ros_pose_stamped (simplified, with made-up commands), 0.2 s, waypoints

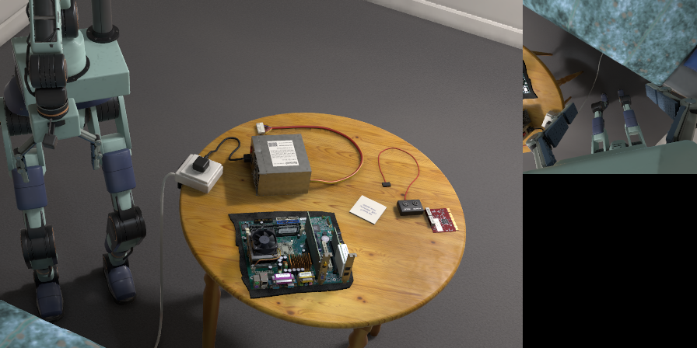R 449 -73 286, 0 0 -100, 0 -100 0, 138. Camera 1751 -197 1548, -65 30 -70, 35 93 8
pose: {position: {x: 0.4492, y: -0.0728, z: 0.2861}, orientation: {x: -1.000, y: 0.000, z: 0.000, w: 0.000}}
gripper: {position: 0.1380}

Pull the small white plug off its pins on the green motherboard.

idle: true
